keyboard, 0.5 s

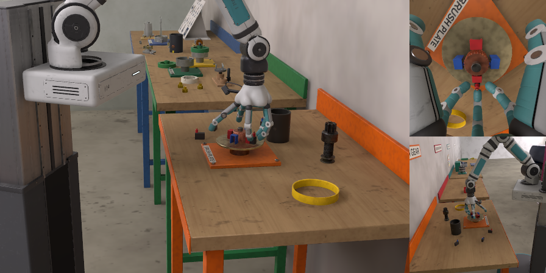R 146 515 1544, 1 100 -2, 100 -1 -2, 97, tips 0 -119 127, 109 -35 131, 14 20 147, -16 22 147, -23 -7 147. Base. Camera 595, 0 32 95, 100 -1 0

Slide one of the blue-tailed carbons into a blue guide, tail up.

> d7 r47 w38 q7 x1
